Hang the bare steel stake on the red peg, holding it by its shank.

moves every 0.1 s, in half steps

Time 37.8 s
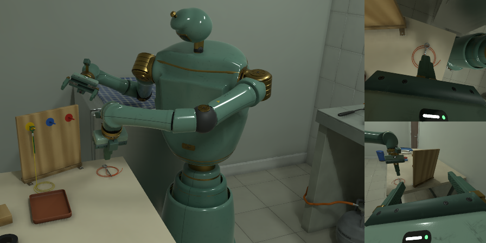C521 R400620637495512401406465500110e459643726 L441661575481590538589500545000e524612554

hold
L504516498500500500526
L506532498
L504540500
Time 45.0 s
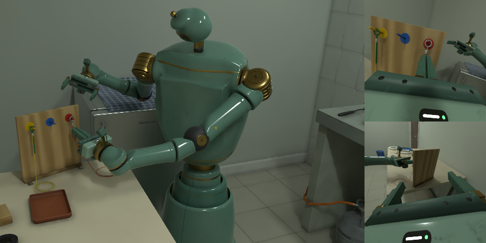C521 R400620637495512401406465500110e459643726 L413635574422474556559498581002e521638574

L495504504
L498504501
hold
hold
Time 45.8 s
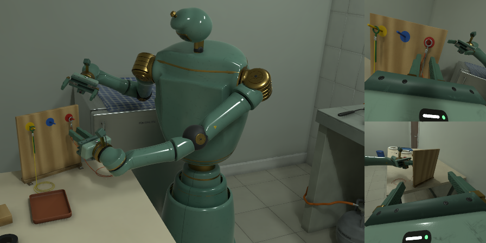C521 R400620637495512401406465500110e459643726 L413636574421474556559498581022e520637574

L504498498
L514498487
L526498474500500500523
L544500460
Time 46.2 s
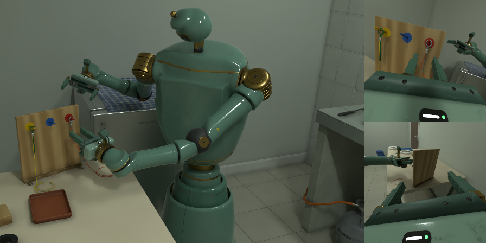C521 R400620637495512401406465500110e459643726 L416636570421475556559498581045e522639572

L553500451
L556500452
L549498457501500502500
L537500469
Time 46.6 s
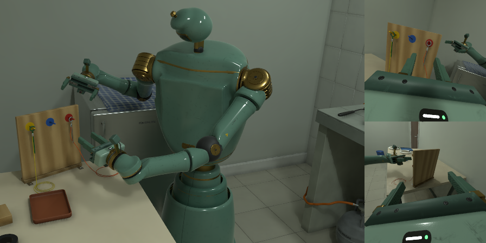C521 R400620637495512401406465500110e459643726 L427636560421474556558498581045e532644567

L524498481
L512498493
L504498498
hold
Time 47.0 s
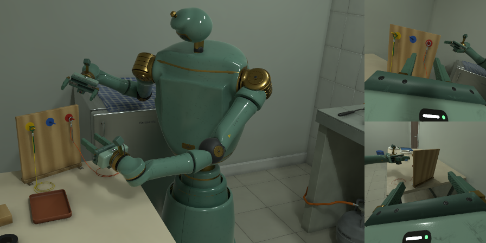C521 R400620637495512401406465500110e459643726 L429636559421474556558498581045e534645565

hold
hold
hold
hold
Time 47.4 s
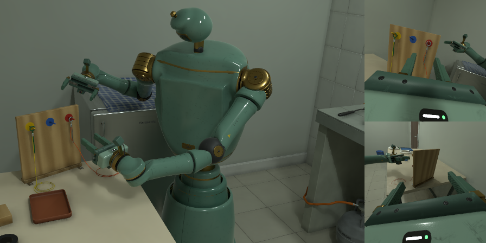C521 R400620637495512401406465500110e459643726 L429636559421474556558498581045e534645565

hold
hold
hold
hold
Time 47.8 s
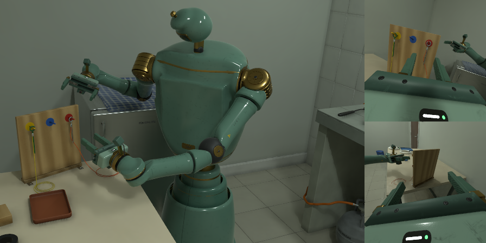C521 R400620637495512401406465500110e459643726 L429636559421474556558498581045e534645565

hold
hold
hold
hold
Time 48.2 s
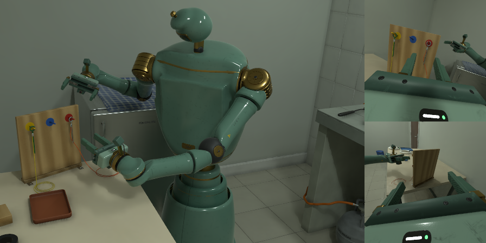C521 R400620637495512401406465500110e459643726 L429636559421474556558498581045e534645565

hold
hold
hold
hold
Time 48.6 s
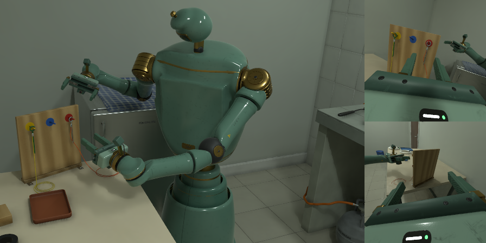C521 R400620637495512401406465500110e459643726 L429636559421474556558498581045e534645565

done
